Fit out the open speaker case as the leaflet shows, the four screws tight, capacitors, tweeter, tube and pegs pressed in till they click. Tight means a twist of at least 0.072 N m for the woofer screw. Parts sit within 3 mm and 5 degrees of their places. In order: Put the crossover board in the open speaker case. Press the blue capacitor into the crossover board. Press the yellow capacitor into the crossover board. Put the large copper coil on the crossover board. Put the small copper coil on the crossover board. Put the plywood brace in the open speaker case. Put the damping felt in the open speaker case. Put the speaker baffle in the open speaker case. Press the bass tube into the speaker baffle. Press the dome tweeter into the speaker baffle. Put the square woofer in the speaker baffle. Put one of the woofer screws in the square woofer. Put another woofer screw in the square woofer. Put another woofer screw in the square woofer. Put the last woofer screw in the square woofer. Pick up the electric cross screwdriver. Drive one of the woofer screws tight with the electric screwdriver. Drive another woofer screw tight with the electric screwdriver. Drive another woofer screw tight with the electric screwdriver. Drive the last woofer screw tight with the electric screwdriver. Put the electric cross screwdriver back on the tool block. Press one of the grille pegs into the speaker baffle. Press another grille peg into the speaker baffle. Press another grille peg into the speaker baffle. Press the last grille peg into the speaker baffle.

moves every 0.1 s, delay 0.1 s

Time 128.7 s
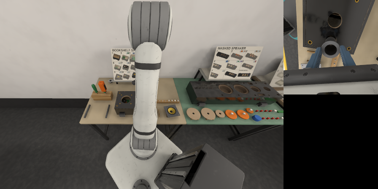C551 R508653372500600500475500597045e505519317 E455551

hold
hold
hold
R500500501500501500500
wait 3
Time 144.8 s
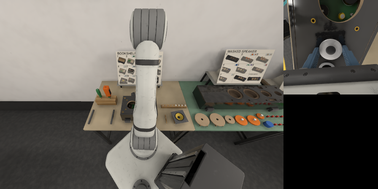C551 R506669358500600499475501597056e505523326 E455551

hold
hold
hold
hold
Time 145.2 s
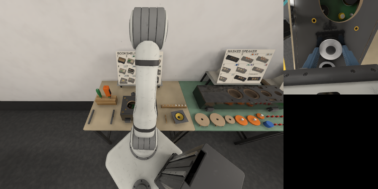C551 R506668358500600500475500597056e505522325 E455551

R500502500
R500505501500500500512
hold
hold
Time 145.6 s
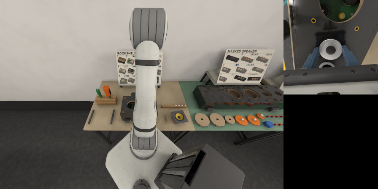C551 R506669358500600500475500597056e505523327 E455551

hold
hold
hold
R500496499
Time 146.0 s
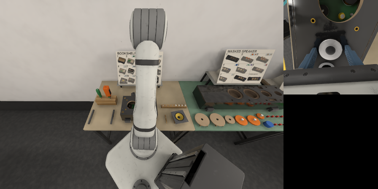C551 R506669358500600499475501597068e505523327 E455551

R499492499501500500466
R499493499
hold
hold
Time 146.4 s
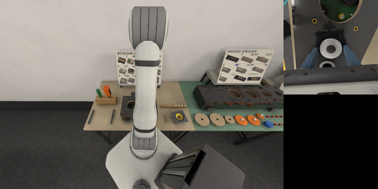C551 R506667358500600500475500597053e505521324 E455551

hold
hold
hold
hold
hold
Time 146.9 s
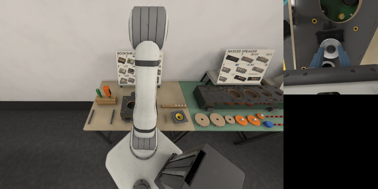C551 R506667358500600500475500597034e505521324 E455551

R500503500
R500506500
R500508500
R500509500
R500509500
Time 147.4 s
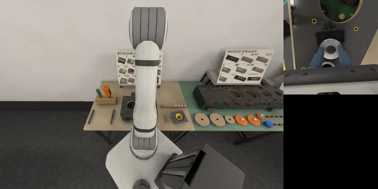C551 R506668358500600500475500597034e505522326 E455551

hold
R500509500
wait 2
R500506500
R500503500
R500500500500500500500
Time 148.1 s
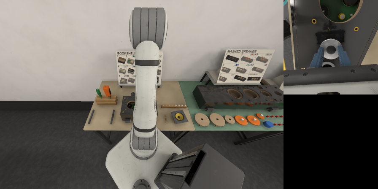C551 R506668358500600500475500597034e505522325 E455551

R500497500500500500534
hold
hold
hold
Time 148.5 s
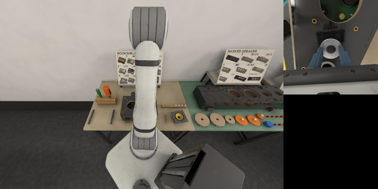C551 R506667358500600500475500597046e505522324 E455551

hold
hold
hold
R500502500
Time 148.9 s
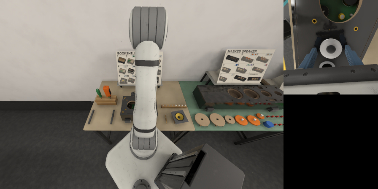C551 R506667358500600500475500597068e505522324 E455551

R500504500500500500460
R500503500500500500460
R500501500500500500460
R500500500500500500460
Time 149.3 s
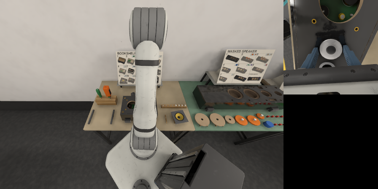C551 R506668358500600500475500597057e505522325 E455551

R500500500500500500490
R500503501500500500461
hold
hold
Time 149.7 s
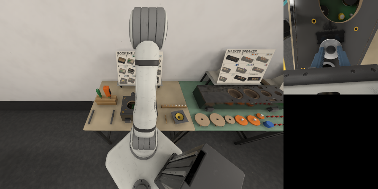C551 R506668358500600500475500597034e505522325 E455551

hold
hold
hold
hold
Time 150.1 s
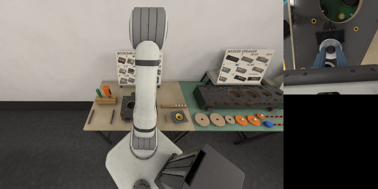C551 R506668358500600500475500597023e505522325 E455551

R500500500
R500498500
hold
hold
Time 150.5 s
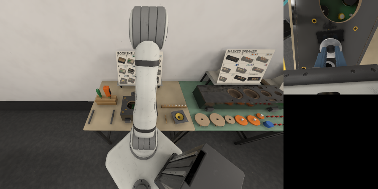C551 R506666358500600500475500597000e504521324 E455551

hold
hold
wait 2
R500500501
hold
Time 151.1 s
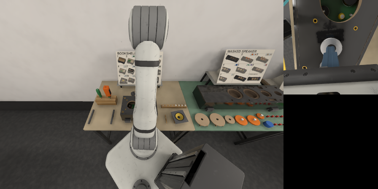C551 R506666358500600500475500597000e504521323 E455551

hold
hold
hold
R500500500500500500540
R500500500500500500540
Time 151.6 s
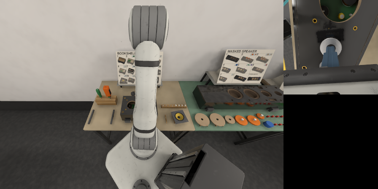C551 R506666358500600500475500597000e505521323 E455551

R500500500500500500540
R500500500500500500540
R500500500500500500540
R500500500500500500540
